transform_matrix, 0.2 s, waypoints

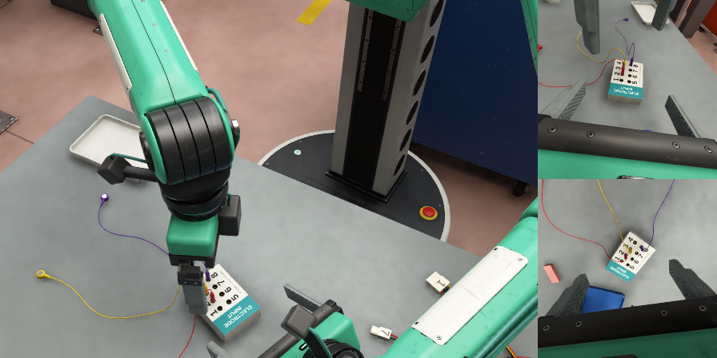R 694 110 114, 0 0 -100, -88 -48 0, 110. L 708 193 70, -24 -85 -47, -96 27 0, 110. Camera 985 393 727, -55 -36 -76, -55 84 0
right matrix: 0.480 -0.877 0.000 0.694 -0.877 -0.480 -0.001 0.110 0.001 0.000 -1.000 0.114; gripper: 0.110
left matrix: -0.125 -0.962 -0.244 0.708 -0.451 0.274 -0.849 0.193 0.884 0.004 -0.468 0.070; gripper: 0.110

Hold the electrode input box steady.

right matrix: 0.480 -0.877 0.000 0.693 -0.877 -0.480 -0.001 0.109 0.001 0.000 -1.000 0.115
left matrix: -0.125 -0.962 -0.243 0.708 -0.451 0.274 -0.849 0.193 0.884 0.003 -0.468 0.070
